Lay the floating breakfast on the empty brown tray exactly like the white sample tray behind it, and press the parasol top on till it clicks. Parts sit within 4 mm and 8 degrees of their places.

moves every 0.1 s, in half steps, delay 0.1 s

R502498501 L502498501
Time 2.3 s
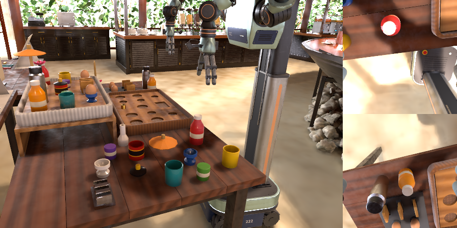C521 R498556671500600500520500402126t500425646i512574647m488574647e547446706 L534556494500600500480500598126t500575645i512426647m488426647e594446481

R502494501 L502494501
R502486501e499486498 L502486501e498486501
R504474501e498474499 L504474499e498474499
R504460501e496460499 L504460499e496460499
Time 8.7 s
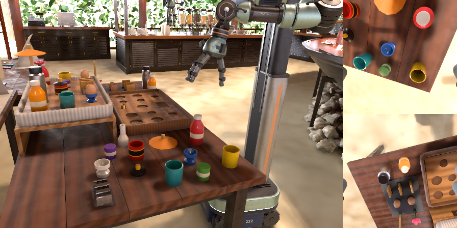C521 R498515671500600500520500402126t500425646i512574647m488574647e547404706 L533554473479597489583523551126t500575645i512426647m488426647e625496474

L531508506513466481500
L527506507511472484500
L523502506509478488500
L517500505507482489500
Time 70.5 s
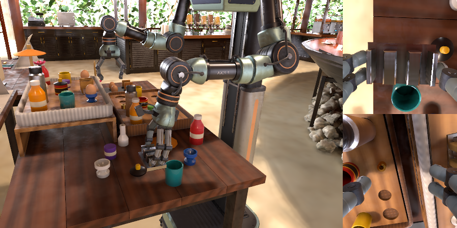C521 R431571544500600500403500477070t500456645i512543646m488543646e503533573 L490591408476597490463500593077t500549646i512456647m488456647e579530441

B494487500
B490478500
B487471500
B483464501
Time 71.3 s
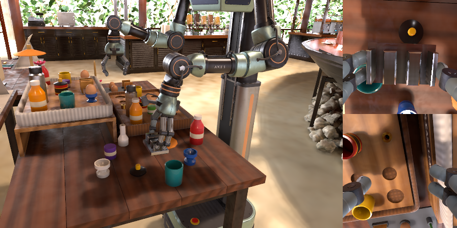C521 R433571567500600500403500477070t500456645i512543646m488543646e504533597 L491591431476597491463500593077t500549646i512456647m488456647e580530464

B472439501
B470436501
B468433500
B468432500
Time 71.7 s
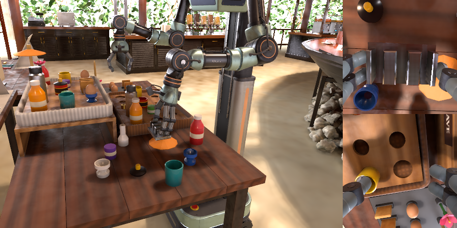C521 R434571593500600500403500476070t500456645i512543646m488543646e506533623 L493591457476597490463500593077t500549646i512456647m488456647e582530491

B467430500
B468432501
B468430501
B469433501
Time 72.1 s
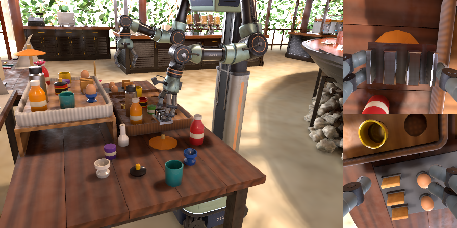C521 R436571621500600500403500476070t500456645i512543646m488543646e507533654 L495591485476597490463500593077t500549646i512456647m488456647e584530522

B470435501
B471438501
B473443500
B475447500
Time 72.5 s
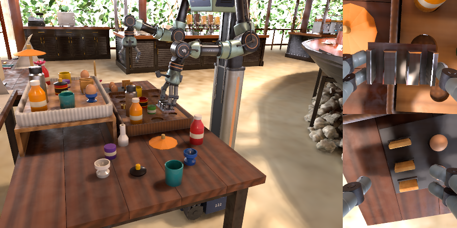C521 R437571654500600500403500476070t500456645i512543646m488543646e509533683 L497591518476597490462500593077t500549646i512456647m488456647e585530551

B478454500
B481459501
B484465501
B487470500
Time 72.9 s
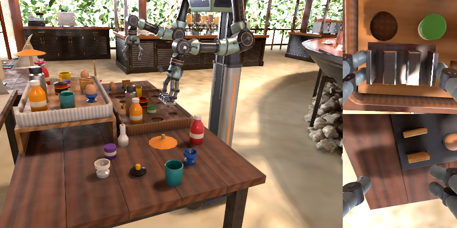C521 R439571675500600499403500476070t500456645i512543646m488543646e510533705 L498591540476597490462500593077t500549646i512456647m488456647e587530573

B490478500
B493486500
B496493500
hold
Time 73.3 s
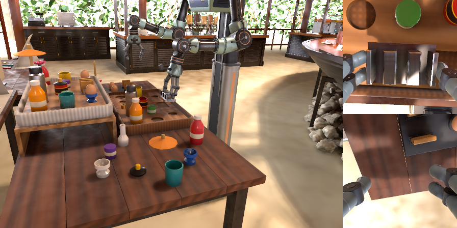C521 R439571686500600499403500476070t500456645i512543646m488543646e510533715 L498591551476597490462500593077t500549646i512456647m488456647e587530584

hold
hold
hold
hold
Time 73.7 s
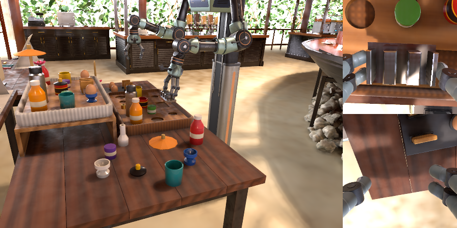C521 R439571686500600500403500476070t500456645i512543646m488543646e510533716 L499591550476597490462500593077t500549646i512456647m488456647e587530584

R494518498t500501500m500499500 L495496526
R482540491i500499500 L489502549
R468570481 L479512577500502500500
R459586476500502500500 L474520595
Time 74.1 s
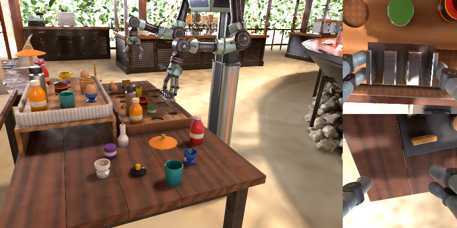C521 R438573685500600500403500476069t500456645i512543646m488543646e510532715 L498591553476597490462500593077t500549646i512455647m488456647e586531588

R455598473 L472532602
R457596474 L475542591498500499500
R466578480 L486548560
R477556485499502502500 L494546531
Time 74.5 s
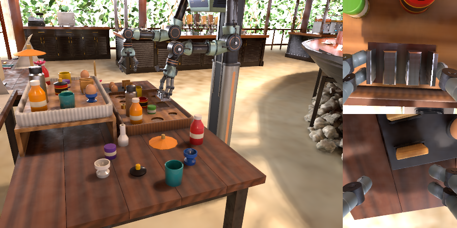C521 R429594680501600500403501477068t500457645i512542646m488542646e502530710 L492598573476597490463501593077t500549646i512456647m488456647e580535609

R488528491 L500528508
L502510501
hold
hold
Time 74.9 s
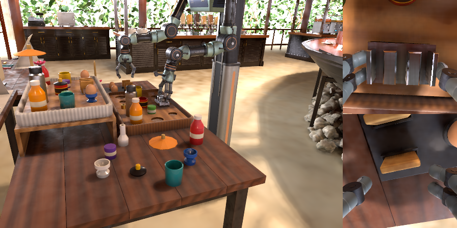C521 R425602678500600500403501478068t500457645i512542646m488542646e497527707 L491605577476597490463501593077t500549646i512456647m488456647e578535613

R501512496
R500528492498500501500
R502534492
R502530499
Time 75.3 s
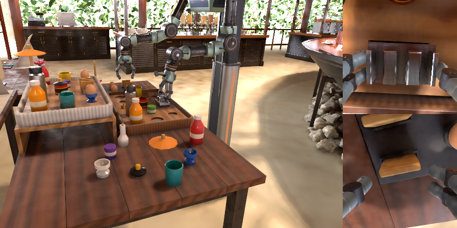C521 R425603677500600500403500478068t500457645i512542646m488542646e497527706 L491605577476597490463501593077t500549646i512456647m488456647e578535613

R502518501
hold
hold
hold
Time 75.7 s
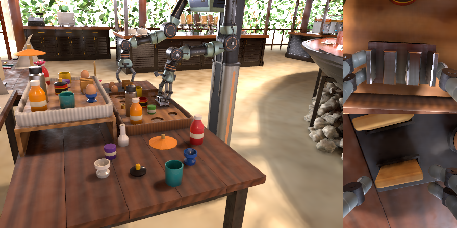C521 R425609676500600499403499478068t500457645i512542646m488542646e496526706 L491605577476597490463501593077t500549646i512456647m488456647e578535613

Rt500504500i500496500m500496500
Rt500507500i500493500m500493500 L502498499500502500500
Rt500504500i500497500m500497500 L503500497502502501500
Rt500502500i500497500m500497500 L504502495
Rt500505500i500495500m500495500 L504502495
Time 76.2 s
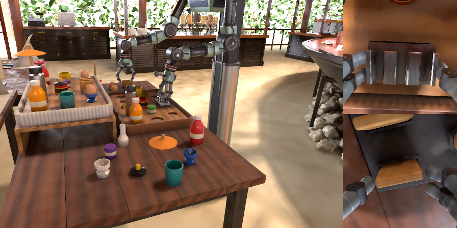C521 R425609676500600499403499478059t500462645i512537646m488538646e496527706 L491605577476597490464500593077t500549646i512456647m488456647e578535612

L502504499
Rt500505500i500495500m500495500 L502506501
Rt500501500i500499500m500499500 L501508502
Rt500504499i500497500m500498500 L501506502
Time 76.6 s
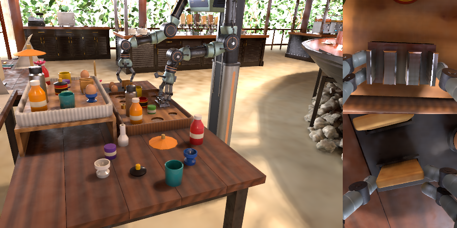C521 R425609676500600499403499478052t500465646i512535646m488534646e496527706 L491607576476597491464500593077t500549646i512456647m488456647e578535611

Rt500505499i500496500 L502506501
Rt500506499i500494500m500497500 L502506501
Ri500494499 L502504501
Rt500506499i500493499m500497500
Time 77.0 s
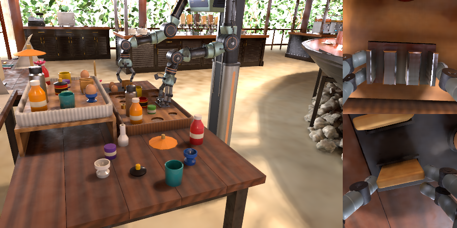C521 R425608676500600499403499478050t500466645i512535647m488532646e496527706 L491609576476597491464500593077t500549646i512456647m488456647e578535611

hold
hold
R502480501 L502498501t500495500i500503500m500504500
R505458504500502500500 Lt500501500i500500501m500501500
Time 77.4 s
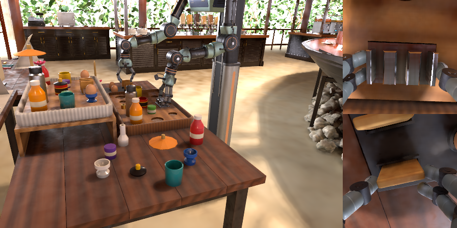C521 R425608676500600499403499478048t500466645i512535647m488529646e496527706 L491609576476597491464500593077t500549646i512456647m488456647e577535611

R522442510500506500500 Lt500502500i500498500m500498500
R547440519500510500500 Lt500503500i500497500m500497500
R571442530500514500500 Lt500503500i500496500m500496500
R586448536501518498500 L502494501t500507500i500491500m500491500
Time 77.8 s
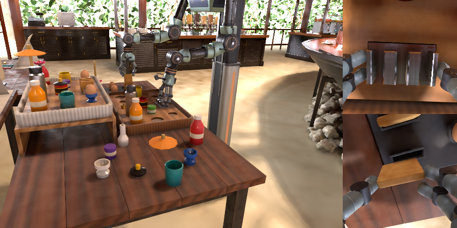C521 R429599678499600499402499481048t500467645i512535647m488529646e503530709 L491609576476597491464500593081t500552646i512454647m488454647e578535611

R595456540501522498500 L502480501t500505500m500491500
R599464541501522498500 L500462500i500494500
R604472543501522498500 L491444495500502500500
R602478542501522498500 L478436488
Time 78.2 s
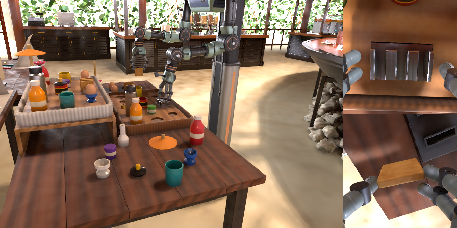C521 R449589687499600499400499497048t500467645i512535647m488529646e521534716 L491604576476597491464500593095t500557646i512445647m488445647e578535611

R597486541502522499500 L456436471501504498500
R583494537502520501500 L437444458503506497500
R558508524500514500500 L421456447504508495500
R528518512 L422468450502508494500
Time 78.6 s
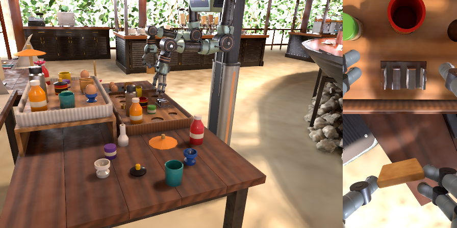C521 R468586695499600500401499512048t500467645i512535647m488529646e540534724 L481592569477597493467499594096t500557646i512445647m488444647e570535605

R509514505501502498500 L436478460501506496500
R503506503 L454484471501504498500
R504500501 L479492486
L495494496
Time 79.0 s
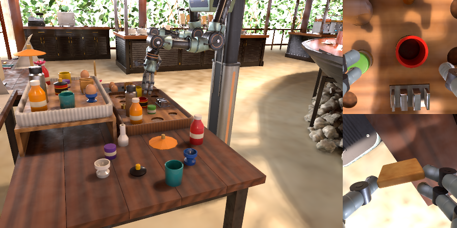C521 R470589695500600500401500513048t500467645i512535647m488529646e544533726 L469589562480598494471499596096t500557646i512445647m488444647e555532596

hold
hold
hold
hold
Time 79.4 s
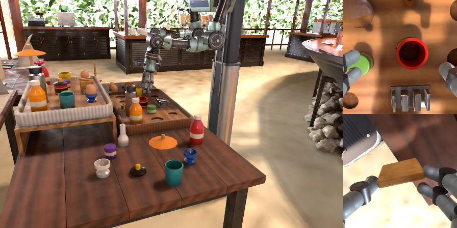C521 R470589695500600500401500513048t500467645i512535647m488529646e544533726 L469588561479598494471499596096t500557646i512445647m488444647e554531596

R500498500 L500500500
R500498500
hold
L502498501
hold
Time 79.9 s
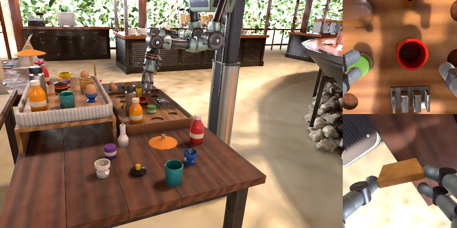C521 R470589695500600500401500513048t500467645i512535647m488529646e544533726 L469589561479598494471499596096t500557646i512445647m488444647e554531596

hold
B501503502
B503510506
B506521513
B510533521
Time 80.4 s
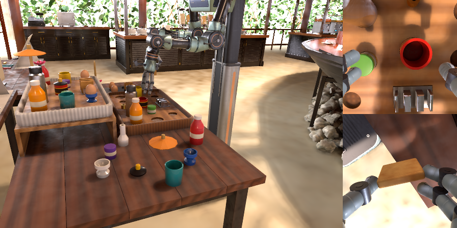C521 R470589694500600499401500513048t500467645i512535647m488529646e543533724 L469588560479598494470500595096t500557646i512445647m488444647e555531594

B512543527
B514553533
B516559537
B518565541
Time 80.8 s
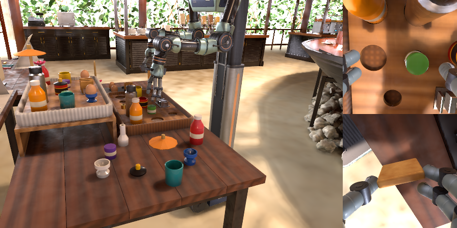C521 R471589665500600500400500504048t500467645i512535647m488529646e542533705 L482589531480598492462500593096t500557646i512445647m488444647e562531577

L503498503 B518567543
B518568543
B517566542
B517563540
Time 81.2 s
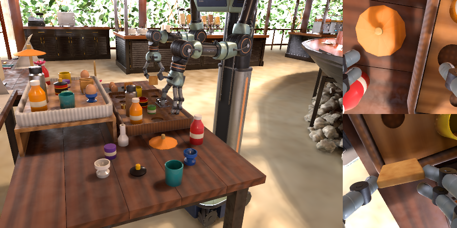C521 R475589630500600500400500494048t500467645i512535647m488529646e542533675 L500589499481598490453499588096t500557646i512445647m488444647e578531549

B515556536
B514549532
B511539525
B508530519
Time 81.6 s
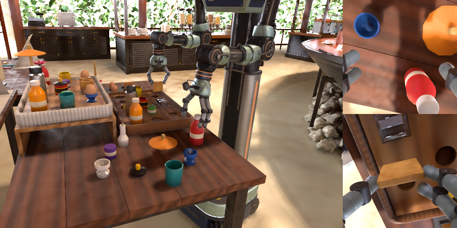C521 R485589593499600500402500482048t500467645i512535647m488529646e545533648 L525589465482598489443499582096t500557646i512445647m488444647e594531527

B505518511
R498500506
hold
hold
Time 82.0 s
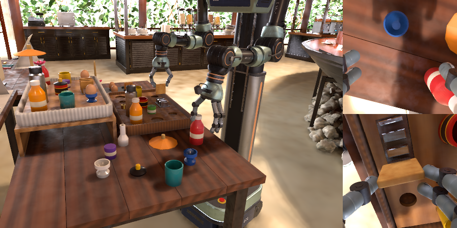C521 R488589584500600500402500479048t500467645i512535647m488529646e547533638 L531589458482598488441499581096t500557646i512445647m488444647e600531519

hold
hold
hold
hold
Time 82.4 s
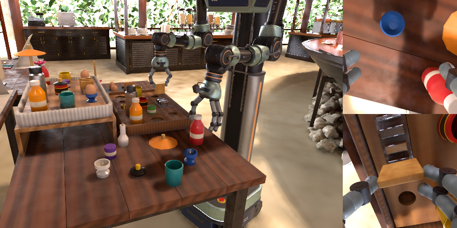C521 R487589585500600500402500480048t500467645i512535647m488529646e547533638 L531589459482598488441499581096t500557646i512445647m488444647e600531519

hold
hold
hold
R502508501 L492514492t500497500m500501500
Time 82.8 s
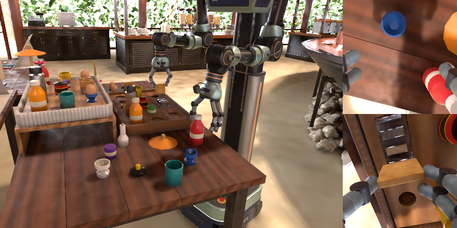C521 R487589585500600500402500480048t500467645i512535647m488529646e547533638 L531589458482598488441499581096t500557646i512445647m488444647e600531519

R503516497 L481532478t500488500i500509500m500510500
R504520495 L466552464t500487500i500511500m500511500
R502520494 L460562456i500511500m500511500
R501514498 L462558458i500510500m500510500
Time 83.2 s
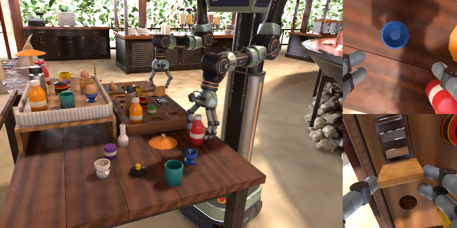C521 R488592584500600500402500480048t500467645i512535647m488529646e547533637 L526597453482598488441499581077t500546646i512453647m488453647e595529515

L471544469498500499500t500497500i500504500m500505500
R501498502498500501500 L484524483t500496500i500504500m500504500
L495508495t500504500m500502500
R503498503 Lt500500499
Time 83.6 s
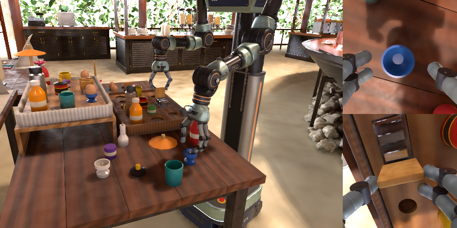C521 R487594584499600499402499480048t500467645i512535647m488529646e548533637 L520605447483598488441500581066t500542646i512459647m488459647e585523507

Lt500498500
Lt500492499i500504499m500504499
Lt500499500i500501500m500501500
L501504502t500499500
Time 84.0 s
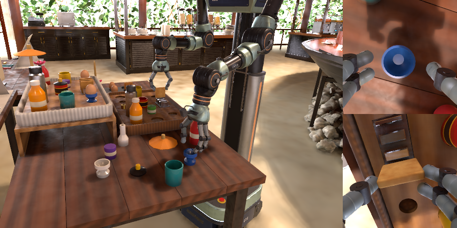C521 R488594584499600499402499480048t500467645i512535647m488529646e548533637 L520605447483598487441500581061t500540645i512461647m488462646e585522507

L501516502500498500500i500499500
R501498502 L502528501m500499500
L502532501
L502528501
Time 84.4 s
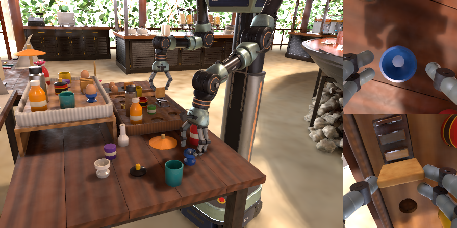C521 R488594584499600499402499480048t500467645i512535647m488529646e548533637 L520610447483598487440500580062t500540646i512461647m488461647e583521506

hold
L502502501500500500500
hold
L501496502
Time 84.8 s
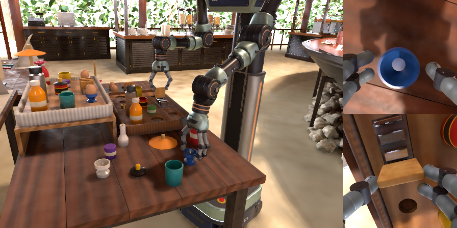C521 R488594584499600499402499480048t500467645i512535647m488529646e548533637 L520613447483598488440500580063t500540646i512461647m488461647e581519504

R501500502 L501496502t500493500i500507500m500507500
R505502504499500502500 Lt500488500i500512500m500512500
R508506502 Lt500488500i500512500m500512500
R506508502 Lt500488500i500512500m500512500
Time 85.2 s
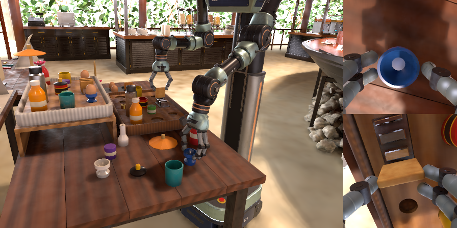C521 R488594584499600499402498480048t500467645i512535647m488529646e548533638 L520613447483598488440500580048t500533646i512468647m488468647e581519504

R501510502 Lt500499499i500501499m500501499
R499510502 Lt500495498i500503499m500502499
R500510500 Lt500494498
R502510501 Lt500492498i500506499m500505499
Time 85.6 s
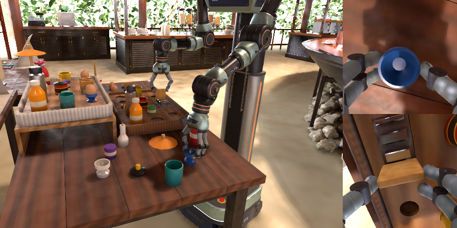C521 R488596584499600499402498480048t500467645i512535647m488529646e549533638 L521613447483598488440500580044t500531646i512470647m488471647e581519504

R501510502
R501508502
R501508502
R502510501
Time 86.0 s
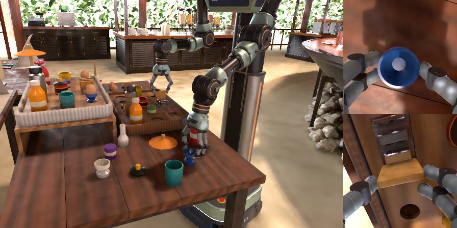C521 R488599584499600499402498480048t500467645i512535647m488529646e549533638 L520613447483598488440500580042t500530645i512470647m488471647e581519504

R502510501
R500510500
R499508502
R501504502
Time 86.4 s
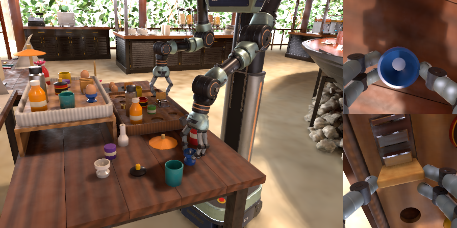C521 R488601584499600499402498480048t500467645i512535647m488529646e549533637 L520613447483598488440500580042t500530645i512470647m488471647e581519504

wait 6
L502496501
hold
hold
L501496502
Rt500504500 L501494502
Rt500502500i500497500 L501478502
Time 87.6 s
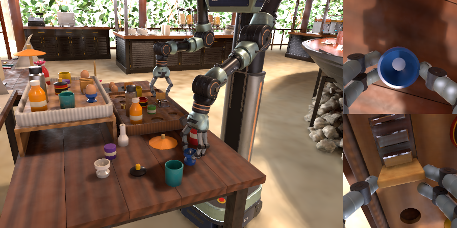C521 R488601584498600499402498480048t500467645i512535647m488529646e549533637 L521612447483598488440500580042t500530645i512470647m488471647e581519504

Rt500499500i500501500m500501500 L503456505500502500500
Rt500498500i500502500m500502500 L507434512500506500500
Rt500497500i500503500m500504500 L515418523500510500500
Rt500496500i500504500m500505500 L522410535500516500500
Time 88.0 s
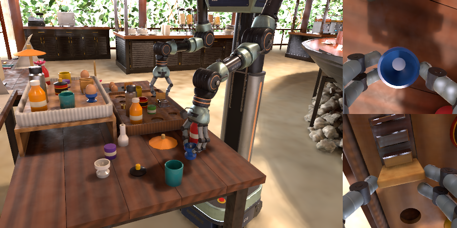C521 R488601584499600499402498480050t500466645i512536647m488529646e549533638 L521607447483598488441500581042t500530645i512470647m488471647e586523508

Rt500492500i500508500m500511500 L531410548500522500500
R500488500i500504500m500510500 L539414562500530500500
R500468500 L545422572500536500500
R493452502498496499500 L547434577502538499500
